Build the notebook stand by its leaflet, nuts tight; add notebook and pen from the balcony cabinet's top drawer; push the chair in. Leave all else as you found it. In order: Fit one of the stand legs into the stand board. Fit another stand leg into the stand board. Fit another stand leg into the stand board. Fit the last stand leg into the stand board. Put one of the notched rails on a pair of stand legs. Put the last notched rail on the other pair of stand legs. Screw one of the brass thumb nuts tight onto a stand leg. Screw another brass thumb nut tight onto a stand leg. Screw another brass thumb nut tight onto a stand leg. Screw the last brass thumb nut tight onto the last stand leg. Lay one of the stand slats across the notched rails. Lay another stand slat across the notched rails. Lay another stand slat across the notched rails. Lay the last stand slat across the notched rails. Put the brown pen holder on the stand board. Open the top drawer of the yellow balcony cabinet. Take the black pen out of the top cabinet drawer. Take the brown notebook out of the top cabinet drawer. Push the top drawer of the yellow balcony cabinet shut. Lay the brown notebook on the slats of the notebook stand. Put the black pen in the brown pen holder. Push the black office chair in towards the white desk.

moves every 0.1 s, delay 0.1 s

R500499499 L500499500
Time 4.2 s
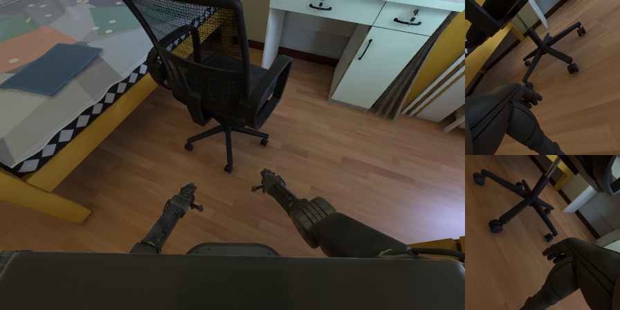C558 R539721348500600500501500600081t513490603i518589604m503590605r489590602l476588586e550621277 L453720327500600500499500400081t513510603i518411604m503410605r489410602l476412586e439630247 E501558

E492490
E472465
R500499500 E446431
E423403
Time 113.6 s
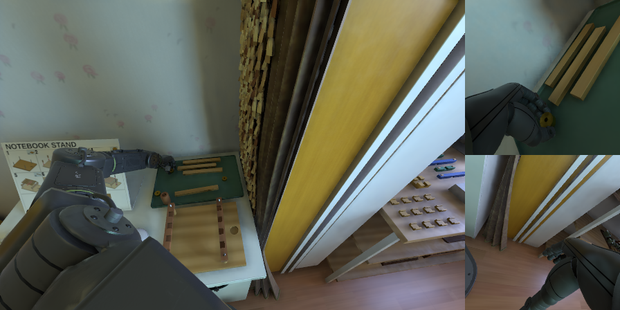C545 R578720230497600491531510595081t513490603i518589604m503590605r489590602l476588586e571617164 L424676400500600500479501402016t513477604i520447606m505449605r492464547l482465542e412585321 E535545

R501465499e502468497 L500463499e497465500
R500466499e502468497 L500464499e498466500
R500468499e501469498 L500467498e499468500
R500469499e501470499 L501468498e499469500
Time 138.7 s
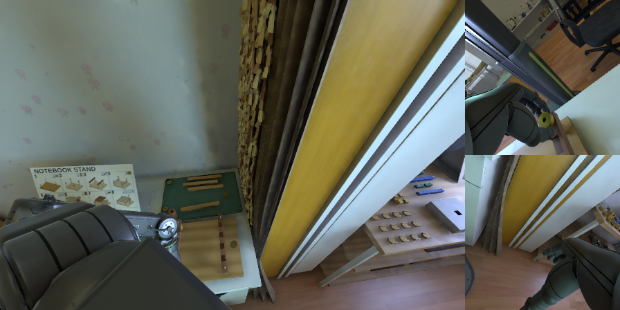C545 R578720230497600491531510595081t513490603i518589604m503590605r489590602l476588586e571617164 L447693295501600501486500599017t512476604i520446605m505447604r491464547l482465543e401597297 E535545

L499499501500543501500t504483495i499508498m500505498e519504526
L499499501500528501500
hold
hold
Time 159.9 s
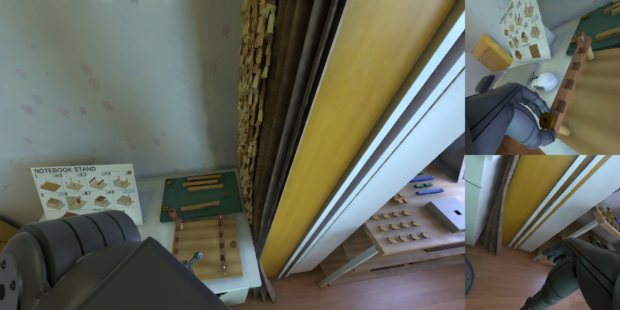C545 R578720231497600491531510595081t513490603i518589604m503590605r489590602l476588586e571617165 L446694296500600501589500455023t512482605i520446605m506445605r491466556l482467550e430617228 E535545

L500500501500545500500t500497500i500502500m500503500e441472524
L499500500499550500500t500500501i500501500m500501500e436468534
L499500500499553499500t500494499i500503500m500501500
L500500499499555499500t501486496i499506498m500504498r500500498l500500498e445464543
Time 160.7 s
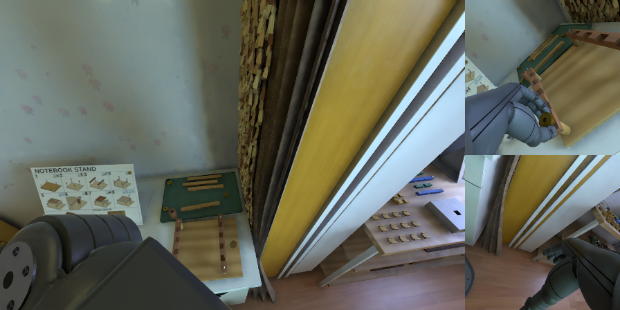C545 R578720231497600491531510595081t513490603i518589604m503590605r489590602l476588586e571618165 L446694297500600501507501400017t514477604i520447605m505447604r491466553l482467548e399599247 E535545

L499500500499560500500r500500498l500500498
L499500500499559500500r500500498l500500498
L499500499499559500500
L499500499499558500500t498483495r500500498l500500498
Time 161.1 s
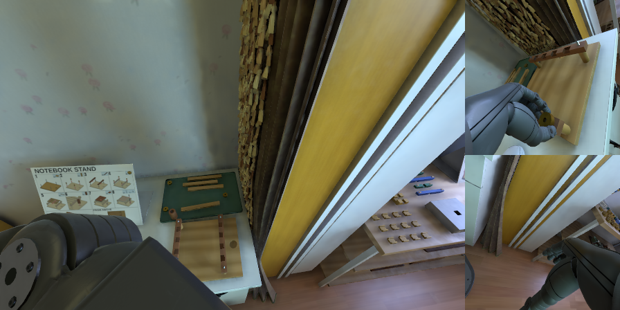C545 R578720231497600491531510595081t513490603i518589604m503590605r489590602l476588586e571618165 L446694296500600501445501416017t514477604i520448605m504448605r492466551l482467546e391591263 E535545

L498500499500558500500
L498500500500559500500
L498500500500559501500r500499499l500499499
L498500500500559501500
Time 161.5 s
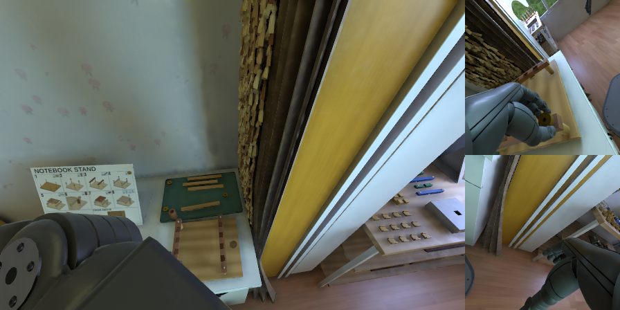C545 R578720231497600491531510595081t513490603i518589604m503590605r489590602l476588586e571617164 L447694296501600501407501464017t513477604i520448605m504447605r492467549l482467544e390589268 E535545

L498500501500557501500
L498500501499555500500
L498500501499553500500i498509497m501510496r500499499l500499500
L498500500500553500500
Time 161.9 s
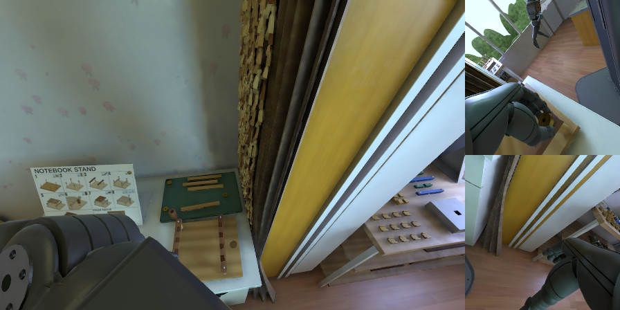C545 R578720231497600491531510595081t513490603i518589604m503590605r489590602l476588586e571617164 L447694296500600501403500525017t513476604i520446606m504447605r492466548l482466543e391590279 E535545

L498500500500554501500i498512496m501509496
L498500500500555501500
L499500501500557501500e518516525
L499500501500558501500
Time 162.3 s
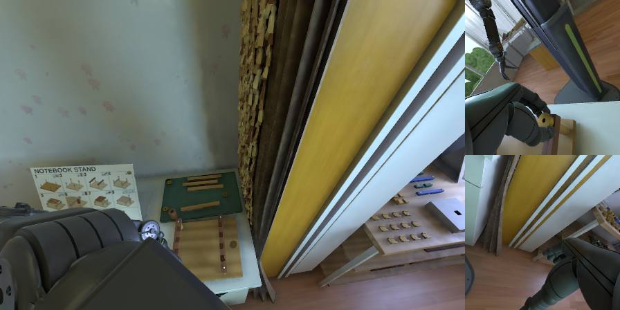C545 R578720231497600491531510595081t513490603i518589604m503590605r489590602l476588586e571617165 L446694296501600500432500574017t513477604i520448605m506447605r492465547l482465543e395592290 E535545

L499500501500560500500
L500500501500561500500i499508497m499509496r500499499e523516525
L500500501500561500500e525511532
L500500501500555501500e524506533
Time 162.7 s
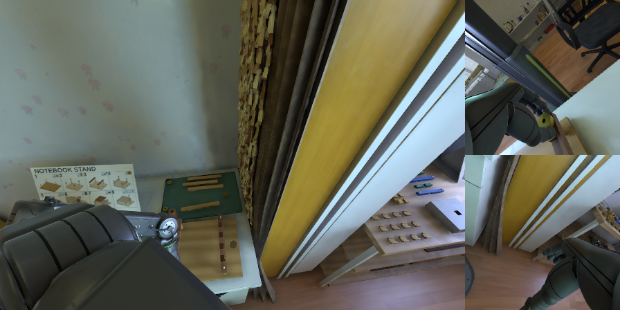C545 R578720231497600491531510595081t513490603i518589604m503590605r489590602l476588586e571617164 L446694296501600500490500599017t513477604i519448605m506447605r492465547l482465543e401597297 E535545

L500500501500545501500e521503528
L499500501500529501500
hold
hold
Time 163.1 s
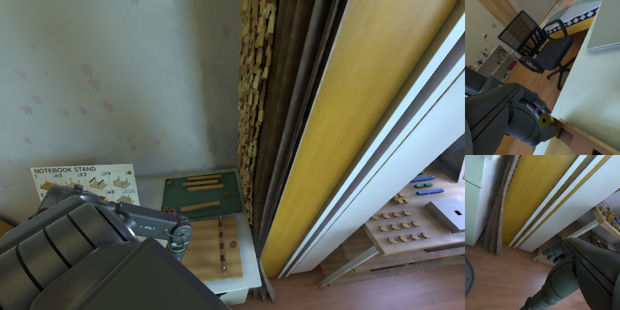C545 R578720231497600491531510595081t513490603i518589604m503590605r489590602l476588586e571617164 L446694296500600500541500591016t514477604i520448605m505447605r492464547l482465543e407599306 E535545

hold
hold
hold
L500500500500498499500t498491498i499504499m500504499
L500500500500494499500t499500500i500501500m500501500e500496505
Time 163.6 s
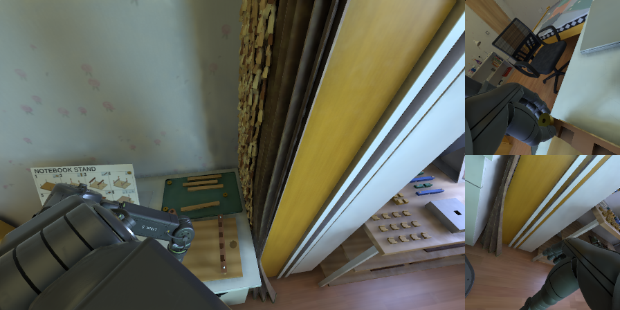C545 R578720231497600491531510595081t513490603i518589604m503590605r489590602l476588586e571618165 L446694296500600500546500589016t514477604i520448605m505447605r492464547l482465543e408599307 E535545

L500500500500484500500t500501500i500499500m500499500
L500500500500473500500t500501500i500498500m500498500
L500500500499458500500t501502500i500498500m500498500
L500500500499445499500t501503500i500497500m500498500
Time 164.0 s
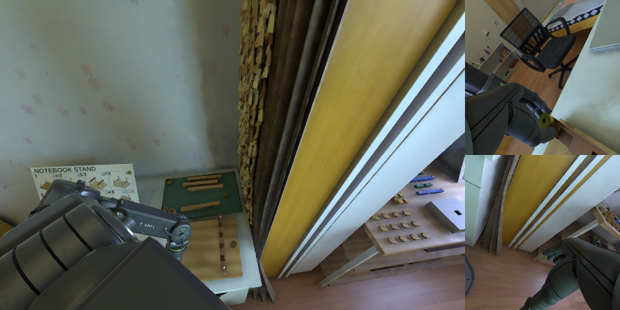C545 R578720231497600491531510595081t513490603i518589604m503590605r489590602l476588586e571617164 L446694296500600501531500595021t513479605i520446605m505445605r492464547l482465543e407597308 E535545

L500500500500437499500t501506500i500493500m500493500r500501503l500501502
L500500501500435500500t500506500m500494500
L500500501500436500500t499504500r500502506l501502504
L499500502500438500500l500501502
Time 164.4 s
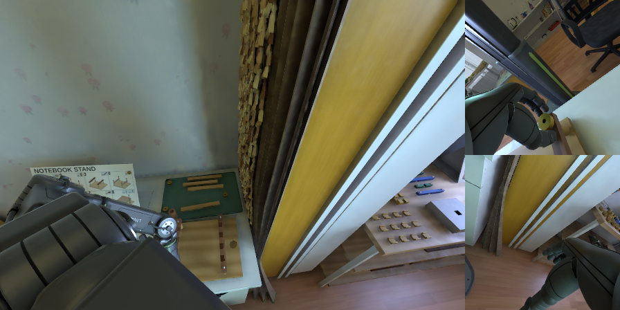C545 R578720231497600491531510595081t513490603i518589604m503590605r489590602l476588586e571617164 L446694295500600500468500595031t510483604i520440605m505439605r492465549l481466545e402591306 E535545

L498500501500441500500t504502500r500500503l501502503
L499500502501445500500t502500500r500500502
L499500501501454500500t501499500r500500502l501501502
L499500502501465500500t500498500
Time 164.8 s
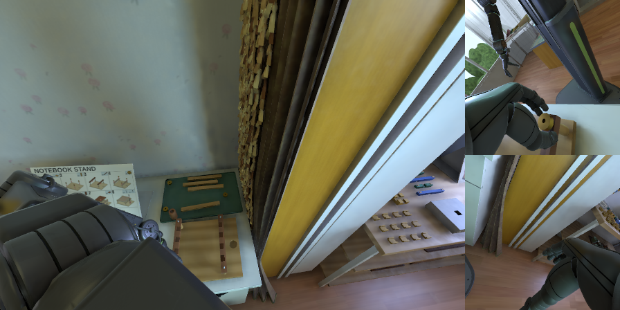C545 R578720231497600491531510595081t513490603i518589604m503590605r489590602l476588586e571617164 L447694296501600499419501559034t513485604i520439605m505438605r492466554l482468548e398585303 E535545

L499500501501478501500l500500501
L499500501500488500500r500500501
hold
L500500500500498500500l500499501
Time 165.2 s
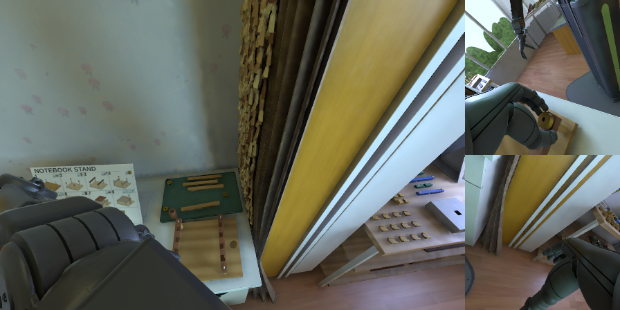C545 R578720231497600491531510595081t513490603i518589604m503590605r489590602l476588586e571617164 L446694296500600500408500538032t513483604i520439605m505438605r492466555l482468549e395584300 E535545

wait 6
L501499499
hold
hold
hold
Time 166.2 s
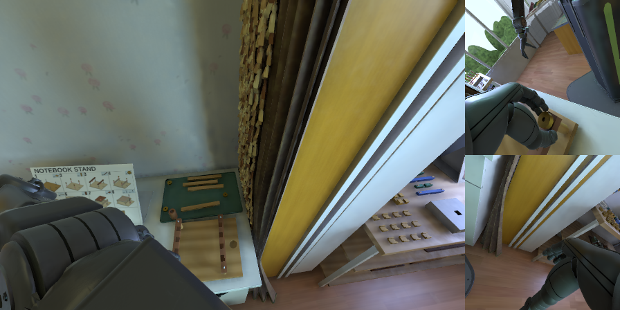C545 R578720231497600491531510595081t513490603i518589604m503590605r489590602l476588586e571617164 L446694296500600500407500537032t513483604i520439605m505438605r492466555l482467550e395583299 E535545

L501500500500501500500t500497500i500503500m500503500
L502500500500502500500t500492500i500505500m500505500
L502500500500503500500t500490500i500505500m500505500
L501500500500504500500t500496500i500505500m500505500
L501500500500504500500t500501500i500505500m500505500
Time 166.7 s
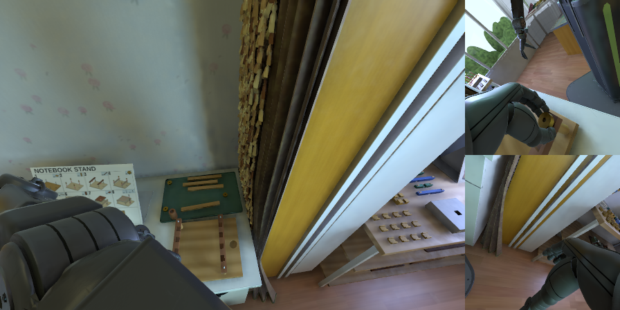C545 R578720231497600491531510595081t513490603i518589604m503590605r489590602l476588586e571617164 L447694296500600500408500538023t513478605i520443605m505443605r492466555l482467550e395584300 E535545

L501500500500506500500t500497499i500501499m500501499
L501500500500514500500t500489497i500503498m500503498r500500498l500500499
L501500500500524500500t501482495i499506498m500505497l500500498
L500499500500529500500t501481494i499507498m500506497r500500497l501500498
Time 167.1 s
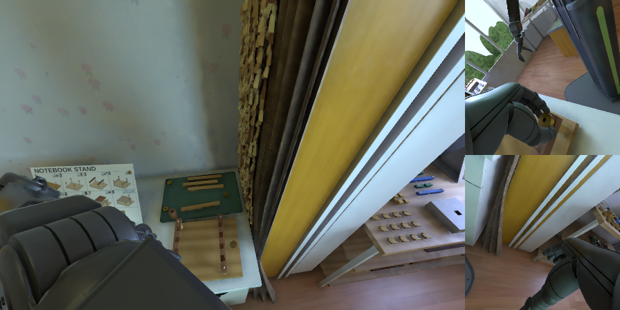C545 R578720231497600491531510595081t513490603i518589604m503590605r489590602l476588586e571617164 L447694296500600500411500545020t513478605i520445605m505446605r492466555l482467550e396584301 E535545

L501499500500529500500m500506498l501500498
L501499500500525501500t498483494i499507498r500500498l501500498
L501499500500519501500r500500498l500500498
L501499500500513500500t495484495r500500498l500500498
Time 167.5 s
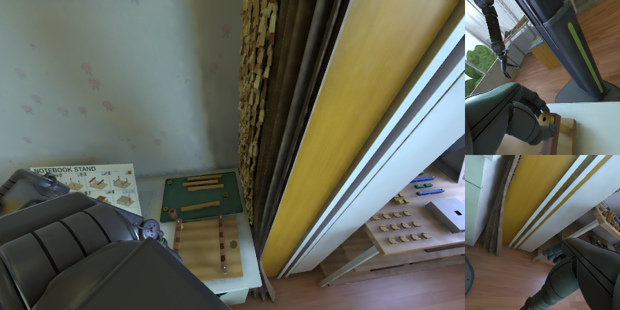C545 R578720230497600491531510595081t513490603i518589604m503590605r489590602l476588586e571617164 L447694296500600500427500569017t517476604i519446605m505447604r492466552l483467547e399585304 E535545

Lt494484495r500500498l500500498
L501499499500503500500
Lr500500498l500500498
hold
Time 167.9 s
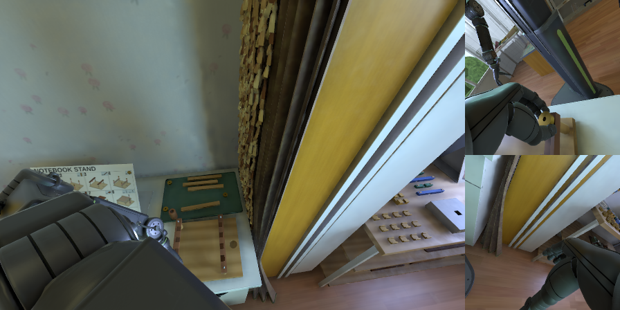C545 R578720231497600491531510595081t513490603i518589604m503590605r489590602l476588586e571617164 L447694296500600500435500576017t515476604i519445605m505447604r492466550l482467545e400586305 E535545

hold
L500500499500516500500t498480493i499510497m500507497r499499499l500499499
L500500499500531500500t500473488i499514495m500511495
L500500499500538500500t501472488
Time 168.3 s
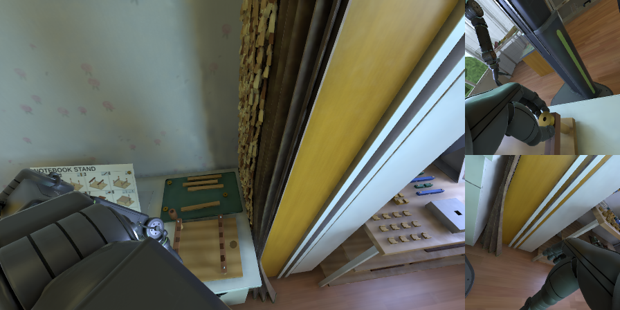C545 R578720231497600491531510595081t513490603i518589604m503590605r489590602l476588586e571617164 L447694296500600500437500578017t513475604i519445605m505447604r492466548l482467544e400586305 E535545

L500500499500535500500t501472488i498516495m500512495r500499499l500499500
L500499499500523500500
L500500499500513500500t501474489i497515495m499510495r500499499
L499500499t500475490i498514495m499509496r500499499
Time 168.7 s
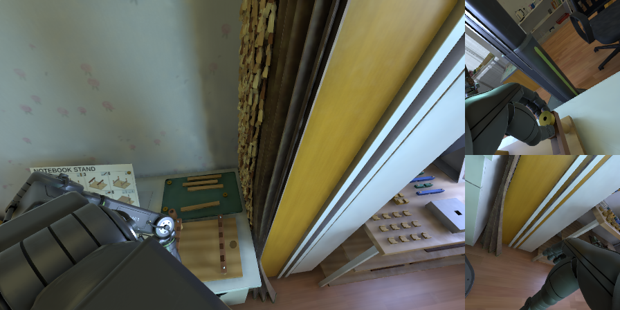C545 R578720230497600491531510595081t513490603i518589604m503590605r489590602l476588586e571617164 L447694296501600500469500595015t513475604i520446605m505448604r492465547l482465543e402590306 E535545

Lt500477491i498513495m500508496
Lt500479492m500507497
Lt500480493i499512496m500506497
L499500499500503501500t500481493
L499500499500516500500
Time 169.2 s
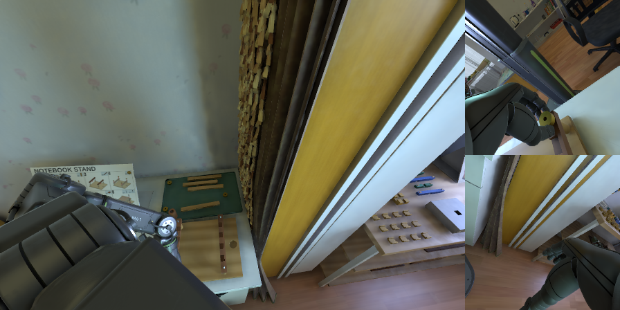C545 R578720231497600491531510595081t513490603i518589604m503590605r489590602l476588586e571617164 L447694296501600500474500596015t512475604i520446605m505448604r492464547l482465543e403590307 E535545

L499500499500531500500
L499500499500537500500
L500500500500534500500t499479493
L499500500501523501500
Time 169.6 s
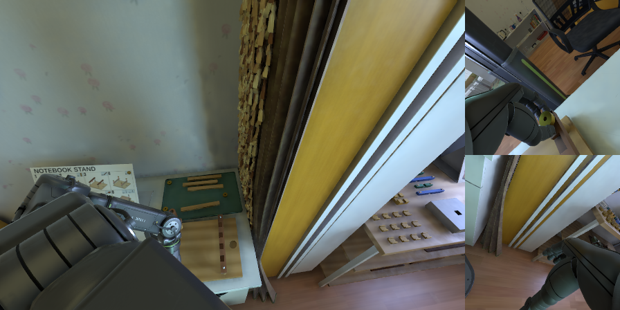C545 R578720231497600491531510595081t513490603i518589604m503590605r489590602l476588586e571617164 L447694296501600500497500600016t514475604i520445605m504449604r492464547l482465543e405593308 E535545

hold
hold
L499500500500502500500
Lt495481493m501505498
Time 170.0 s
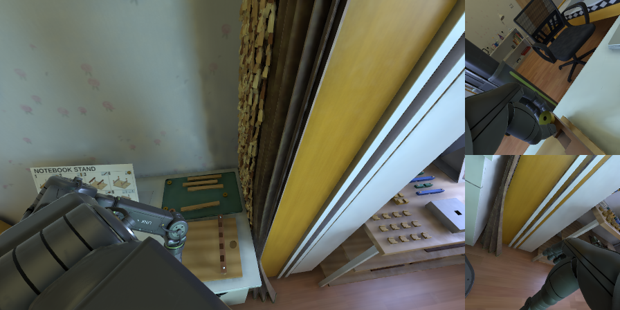C545 R578720231497600491531510595081t513490603i518589604m503590605r489590602l476588586e571617164 L447694296500600500516500599015t516474604i521445605m504449604r492464547l482465543e406595308 E535545

hold
Lt494482493
L499500499500502500500
L499500499500513500500t494483494m501505498
L499500499500524500500
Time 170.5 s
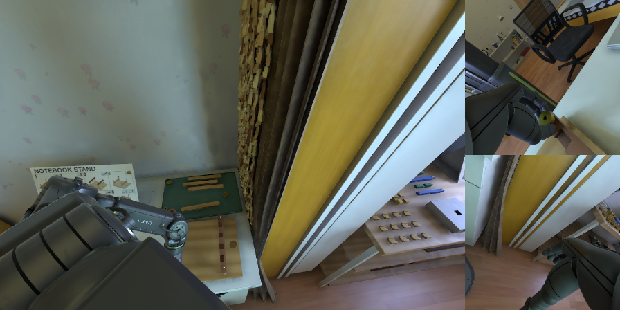C545 R578720231497600491531510595081t513490603i518589604m503590605r489590602l476588586e571617164 L447694296500600500518500598015t515475604i521445605m504449604r492464547l482465543e406595308 E535545

L499500499500528500500t493482493
L500500500500526500500e510506506
L500500500500518500500
hold
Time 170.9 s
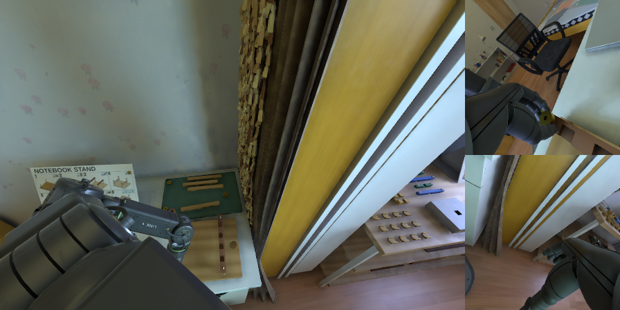C545 R578720231497600491531510595081t513490603i518589604m503590605r489590602l476588586e571617164 L447694296500600500543500590015t515475604i521445605m504449604r492464547l482465543e409597309 E535545

hold
Lt492481493i497514495
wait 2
L500500500500510500500e504500505
L500500500500518500500e509500510
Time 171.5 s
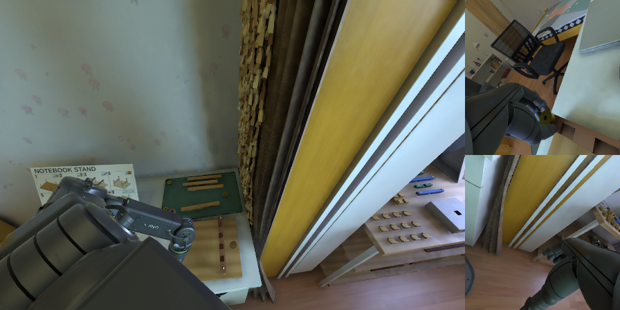C545 R578720231497600491531510595081t513490603i518589604m503590605r489590602l476588586e571617164 L447694296500600500548500588015t515475604i520445605m504449604r492464547l482465543e410598310 E535545

L500500500500522500500
L499500500500520500500t497481493i497517494m501504499e511499512
Lt503485495i498514495
Lt510490497i498511497m500503499
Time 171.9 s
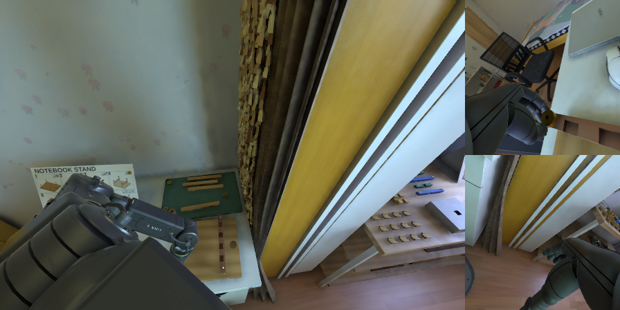C545 R578720231497600491531510595081t513490603i518589604m503590605r489590602l476588586e571617165 L446694296500600500564500577004t504466601i520446605m505453603r492464547l482465543e413598313 E535545

L500499501500503500500t510493498i499510498m500502499
Lt509495499i498508498m499500500
L500500501t507497500i499508498m500498501
Lt506500501i498507499m500497502
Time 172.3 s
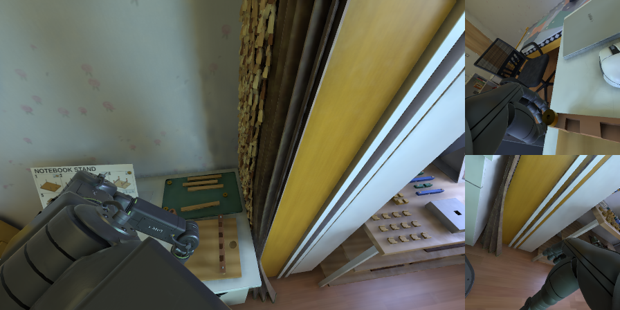C545 R578720231497600491531510595081t513490603i518589604m503590605r489590602l476588586e571618165 L447694296500600500568500573004t506466602i521445606m505454603r492464547l482465543e414598314 E535545

Lt504500501i499505499m500498501
L500500501500498500500t501499500i499502500m500501500
L500500501500496500500t500499500i500499500m500502499e500497503
L500500501500494500500t500500499i500498500m500500499e501496505
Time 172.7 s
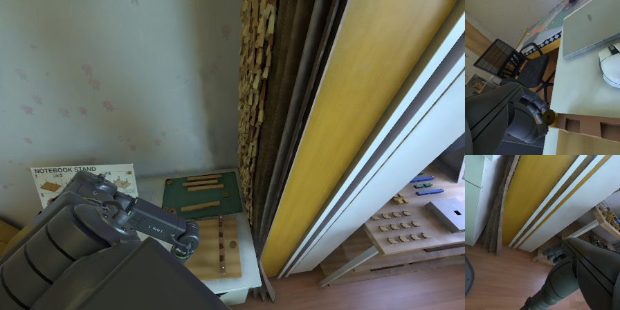C545 R578720231497600491531510595081t513490603i518589604m503590605r489590602l476588586e571618165 L447694296500600500568500573007t505467602i521445606m505452604r492464547l482465543e414598314 E535545

L500500501500491500500t501502499i500498499m500499499
L500500501500485499500t501503500i500498500m500497500
L500500500500479500500t502508501i500495499m500493500r500501501l500500501
L500500500500482500500t506515502i500493499m500487501l500501503
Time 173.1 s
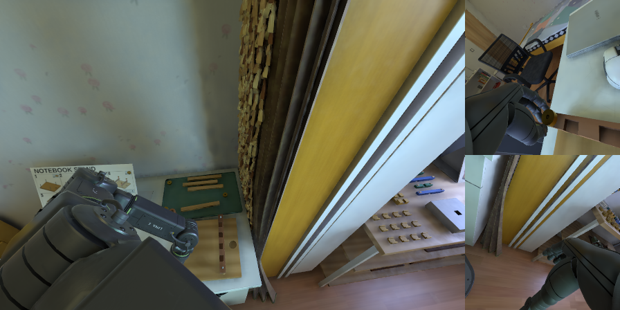C545 R578720231497600491531510595081t513490603i518589604m503590605r489590602l476588586e571617164 L447694296500600500562500579010t505469601i521442606m505451603r492464547l482465543e414597315 E535545

L499500500500488500500t508517502i499496499r500502505
Lt506510502i499500500m500494501r500501504l501502503
Lt503503501m500498501l501501503
Lr500500502
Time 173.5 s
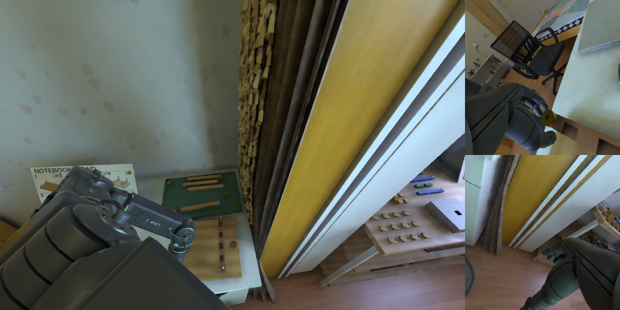C545 R578720231497600491531510595081t513490603i518589604m503590605r489590602l476588586e571617164 L447694296500600500549500587034t512484604i520437605m505439604r492466551l482466546e413595315 E535545

Lt500498500
Lr500500502l500500502
hold
Lr500500502
L500500498r500500502
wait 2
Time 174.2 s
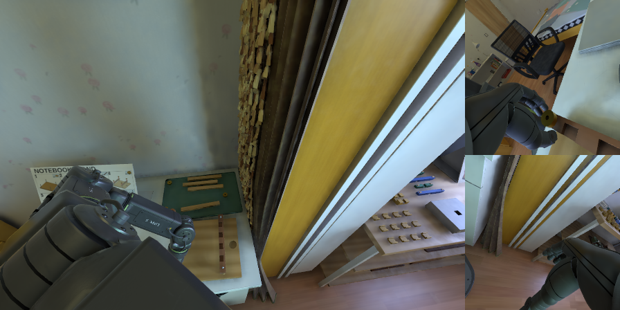C545 R578720231497600491531510595081t513490603i518589604m503590605r489590602l476588586e571617164 L447694296500600500548500588032t512483604i520438605m505438605r492466555l482467550e412595315 E535545

hold
hold
L500491500t500502500i500498500m500499500
L500483500
L500478500
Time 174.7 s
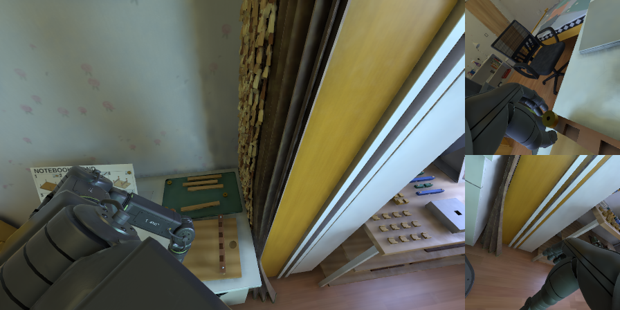C545 R578720231497600491531510595081t513490603i518589604m503590605r489590602l476588586e571617164 L447693296500600500548500588033t512484604i520438605m505438605r492466555l482467550e412595315 E535545

L499478499
L500484499
hold
hold
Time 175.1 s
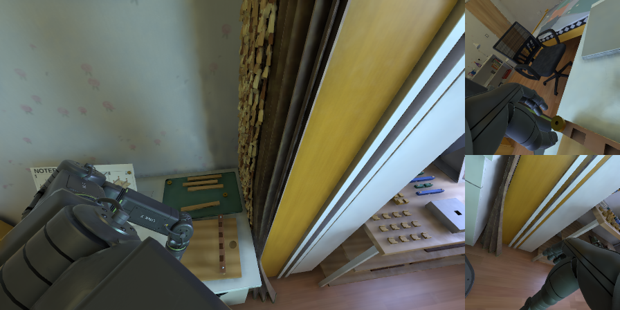C545 R578720231497600491531510595081t513490603i518589604m503590605r489590602l476588586e571617164 L446687296500600500548500588035t512485604i520437605m505437605r492466555l482467550e410590316 E535545

hold
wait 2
L502500499500498499500
L508501497499493498500e503500503
L518503495498485497500e506501505
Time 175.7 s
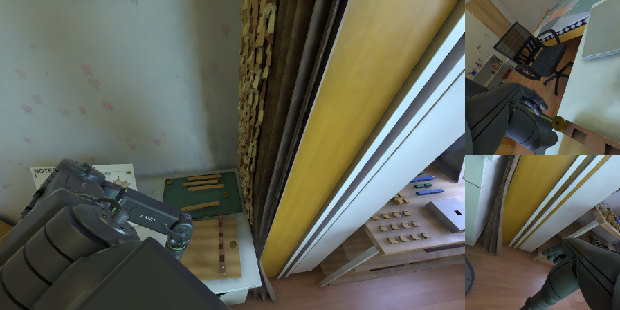C545 R578720231497600491531510595081t513490603i518589604m503590605r489590602l476588586e571617164 L447686296500600500548500588035t512485604i520437605m505437605r492466555l482467550e410590316 E535545

L531504495496475496500e509502507
L545504497494464495500e512504508
L557504502493453495500e514504510
L569503512492443495500e517504513
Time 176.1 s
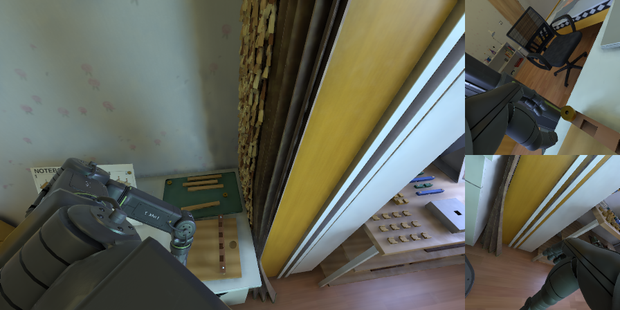C545 R578720231497600491531510595081t513490603i518589604m503590605r489590602l476588586e571617164 L455688295504600497528502596035t512485604i520437605m505437605r492466555l482467550e412591318 E535545

L578501526492433496500e520503515
L584500545492425498500e523501517
L583499566492419501500e525499519
L576499587492414504500e527497520
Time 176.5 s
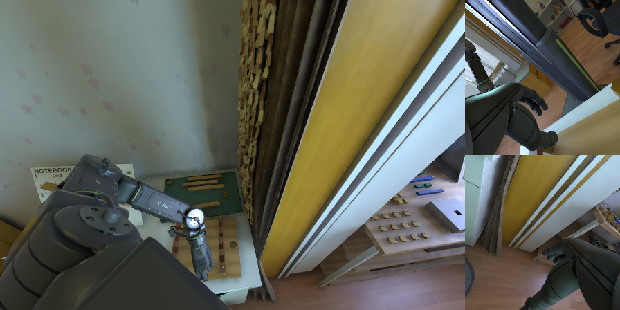C545 R578720231497600491531510595081t513490603i518589604m503590605r489590602l476588586e571617164 L477688300511599494463510592035t512485604i520436605m505437605r492466555l482467550e418592322 E535545

L564499605493411505500e528494521
L548497617494410507500e528491521
L529496624495410507500e528488520
L511493623496413507500e527486519
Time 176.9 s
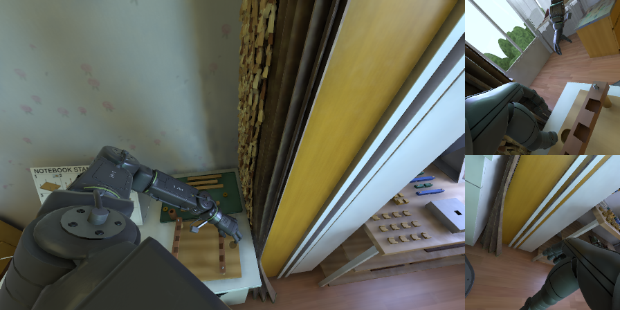C545 R578720231497600491531510595081t513490603i518589604m503590605r489590602l476588586e571617164 L499688329510599495404511525035t512485604i520436605m505437605r492466555l482467550e427591329 E535545

L494489616498418507500e525485517
L481486604499424507500e523484516
L473485587500433507500e520484513
L470484570501442506500e517486511
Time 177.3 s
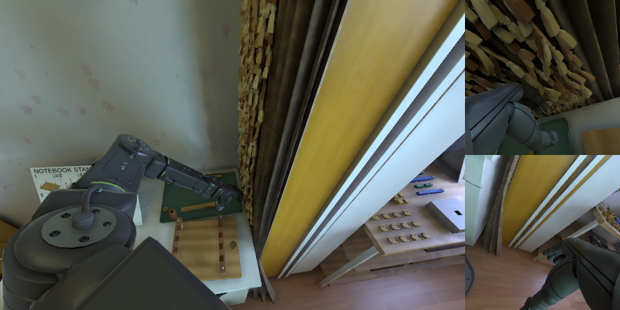C545 R578720230497600491531510595081t513490603i518589604m503590605r489590602l476588586e571617164 L500686366506600497420503440035t512485604i520436605m505437605r492466555l482467550e435586334 E535545

L473484553501453505500e515488509
L478486538501465503500e511490506
L484490523501477502500
hold
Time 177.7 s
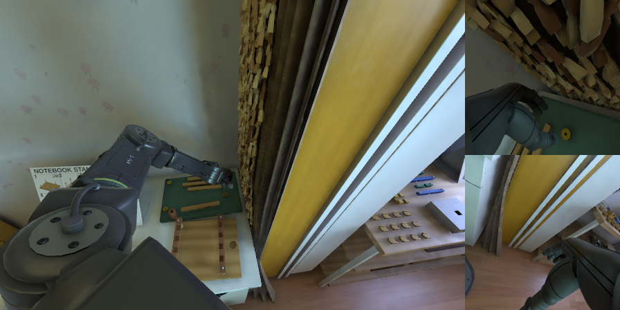C545 R578720230497600491531510595081t513490603i518589604m503590605r489590602l476588586e571617164 L492681386501600499464499407035t512485604i520436605m505437605r492466555l482467550e440582337 E535545

L496497504
hold
hold
hold
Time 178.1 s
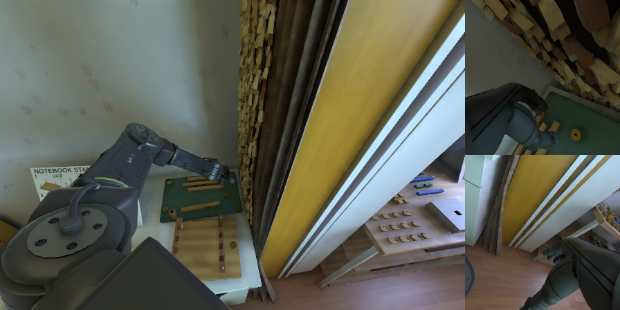C545 R578720230497600491531510595081t513490603i518589604m503590605r489590602l476588586e570618164 L490680389501600500474500403035t512485604i520436605m505437605r492466555l482467550e441581338 E535545

L500500499
R500505499e500506500 L499505499e501506501
R500514499e500515500 L499514499e501514501
R500524499e499524501 L499523499e502523500
R500531500e498530503 L500530499e503530500
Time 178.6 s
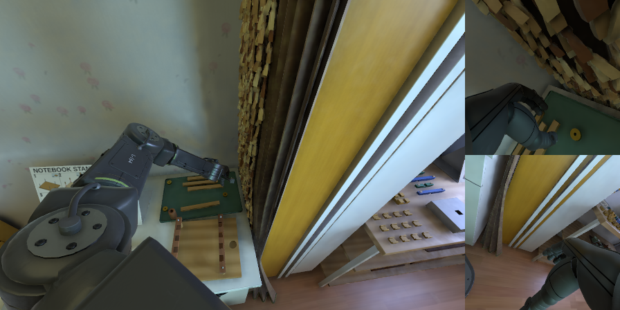C545 R578720230497600491531510595081t513490603i518589604m503590605r489590602l476588586e570617164 L490681389500600500474500403035t512485604i520436605m505437605r492466555l482467550e441581338 E535545

R500533500e498531503 L500532499e503532499
R500531500e499530502 L500531499e502531500
R500526499e501527499 L500526499e500528500
R499518499e503521496 L500517499e498520501
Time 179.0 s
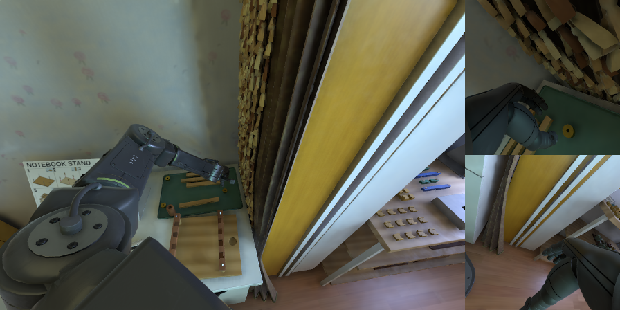C545 R578722230497600491531510595081t513490603i518589604m503590605r489590602l476588586e570617165 L490682389500600500474500403035t512485604i520436605m505437605r492466555l482467550e442581338 E535545

Le497512501
hold
hold
R500500499
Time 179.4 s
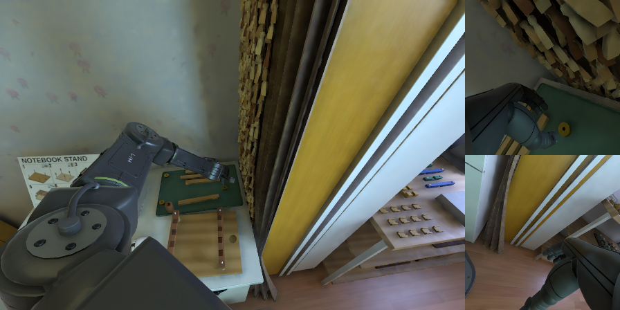C545 R578720230497600491531510595081t513490603i518589604m503590605r489590602l476588586e570617164 L490680389500600500474500403035t512485604i520436605m505437605r492466555l482467550e441581338 E535545

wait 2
L499512499
L499524499500499501500
L499535499
L500537499
